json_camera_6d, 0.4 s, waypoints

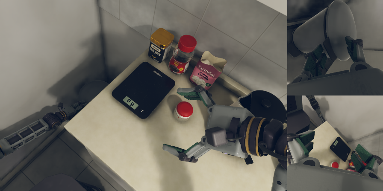R 73 55 447, -71 -8 70, 27 -95 17, 112. L -403 80 1322, 51 -27 82, 44 -73 -52, 68. Camera 1607, 10 -47 -88
{"right": {"position": [0.073, 0.055, 0.447], "rotation": [-0.652, -0.309, -0.692, 0.269, -0.948, 0.169], "gripper": 0.112}, "left": {"position": [-0.403, 0.080, 1.322], "rotation": [-0.739, -0.626, 0.249, 0.442, -0.730, -0.520], "gripper": 0.068}}

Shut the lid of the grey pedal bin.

{"right": {"position": [0.073, 0.056, 0.446], "rotation": [-0.653, -0.309, -0.692, 0.269, -0.948, 0.169], "gripper": 0.112}, "left": {"position": [-0.428, 0.090, 1.265], "rotation": [-0.736, -0.629, 0.250, 0.441, -0.726, -0.527], "gripper": 0.094}}
